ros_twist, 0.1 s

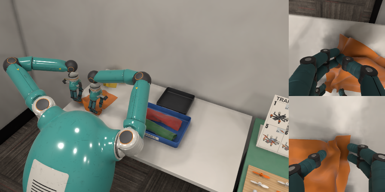R 401 137 30, 2 -1 -100, -100 9 -2, 40, tips 0 -29 145, 12 28 147, -12 28 147. L 404 273 47, 1 -9 -100, 100 3 0, 0, tips 0 7 145, 12 -3 147, -12 -3 146. Base. Camera -632 -590 1163, 71 29 -64, 42 -91 5

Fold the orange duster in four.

right_twist: {linear: {x: 0.008, y: -0.007, z: -0.002}, angular: {x: 0.02, y: -0.34, z: -0.15}}
right_gripper: {position: 0.038}
right_thumb: {thumb_x: 0.000, thumb_y: 0.000, thumb_z: 0.000}
right_index: {index_x: 0.000, index_y: 0.000, index_z: 0.000}
right_middle: {middle_x: 0.000, middle_y: 0.000, middle_z: 0.000}
left_twist: {linear: {x: 0.000, y: 0.000, z: 0.000}, angular: {x: 0.00, y: 0.00, z: 0.00}}
left_gripper: {position: 0.000}
left_thumb: {thumb_x: 0.000, thumb_y: 0.000, thumb_z: 0.000}
left_index: {index_x: 0.000, index_y: 0.000, index_z: 0.000}
left_middle: {middle_x: 0.000, middle_y: 0.000, middle_z: 0.000}
cmd_vel: {linear: {x: 0.000, y: 0.000}, angular: {z: 0.00}}
